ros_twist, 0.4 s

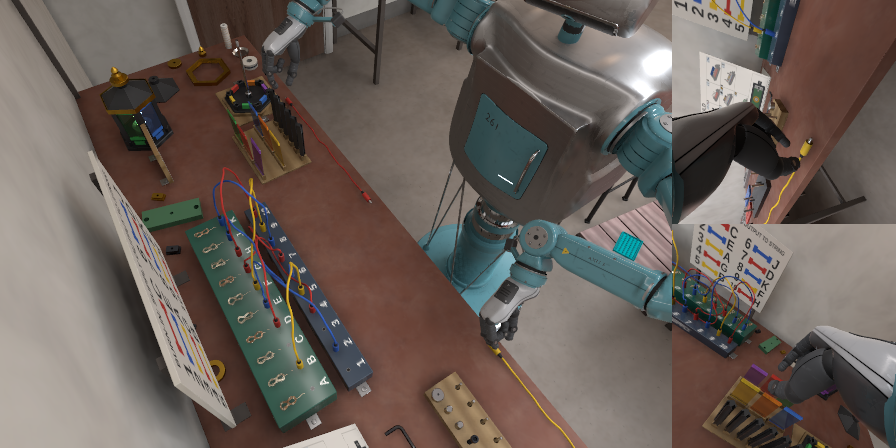R 497 -382 247, 16 16 -97, 99 -1 17, 9, tips 15 30 124, 15 65 125, 6 43 74. L 395 325 46, 4 50 -86, -100 3 -3, 10, tips 15 -29 124, 16 -64 125, 6 -44 75. Base. Camera 816 401 890, -28 -48 -83, -85 52 -2

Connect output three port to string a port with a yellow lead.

right_twist: {linear: {x: 0.000, y: 0.000, z: 0.000}, angular: {x: 0.00, y: 0.00, z: 0.00}}
right_gripper: {position: 0.009}
right_thumb: {thumb_x: 0.000, thumb_y: 0.000, thumb_z: 0.000}
right_index: {index_x: 0.000, index_y: 0.000, index_z: 0.000}
right_middle: {middle_x: 0.000, middle_y: 0.000, middle_z: 0.000}
left_twist: {linear: {x: 0.000, y: 0.000, z: 0.000}, angular: {x: 0.00, y: 0.00, z: 0.00}}
left_gripper: {position: 0.011}
left_thumb: {thumb_x: 0.000, thumb_y: 0.000, thumb_z: 0.000}
left_index: {index_x: 0.000, index_y: 0.000, index_z: 0.000}
left_middle: {middle_x: 0.000, middle_y: 0.000, middle_z: 0.000}
cmd_vel: {linear: {x: 0.006, y: 0.000}, angular: {z: 0.000}}
